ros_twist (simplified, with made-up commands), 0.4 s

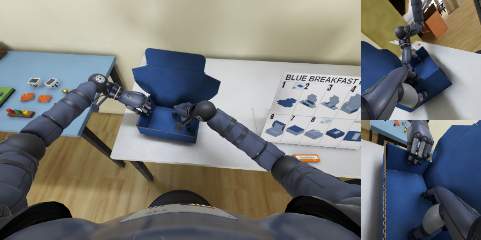R 493 -15 16, 2 1 -100, 79 61 2, 96, tips 16 -7 123, 21 103 125, 4 104 125, -12 105 122, -28 102 104. L 515 157 49, -1 -28 -96, 23 93 -28, 12, tips 16 -36 123, 21 -63 125, 4 -64 125, -12 -63 122, -27 -63 109. Base. Head -1 58. Camera 117 -2 636, 53 -1 -85, -2 -100 0

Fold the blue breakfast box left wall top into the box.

right_twist: {linear: {x: 0.000, y: 0.000, z: 0.000}, angular: {x: 0.00, y: 0.00, z: 0.00}}
right_gripper: {position: 0.081}
right_thumb: {thumb_x: 0.000, thumb_y: 0.000, thumb_z: 0.000}
right_index: {index_x: 0.000, index_y: 0.000, index_z: 0.000}
right_middle: {middle_x: 0.000, middle_y: 0.000, middle_z: 0.000}
right_ring: {ring_x: 0.000, ring_y: 0.000, ring_z: 0.000}
right_little: {little_x: 0.000, little_y: 0.000, little_z: 0.000}
left_twist: {linear: {x: 0.001, y: 0.002, z: 0.001}, angular: {x: -0.09, y: 0.01, z: -0.02}}
left_gripper: {position: 0.000}
left_thumb: {thumb_x: 0.000, thumb_y: 0.000, thumb_z: 0.000}
left_index: {index_x: 0.000, index_y: 0.000, index_z: 0.000}
left_middle: {middle_x: 0.000, middle_y: 0.000, middle_z: 0.000}
left_ring: {ring_x: -0.001, ring_y: 0.003, ring_z: -0.003}
left_little: {little_x: 0.000, little_y: 0.000, little_z: 0.000}
cmd_vel: {linear: {x: 0.000, y: 0.000}, angular: {z: 0.000}}
head: {pan: 0.00, tilt: 0.00}
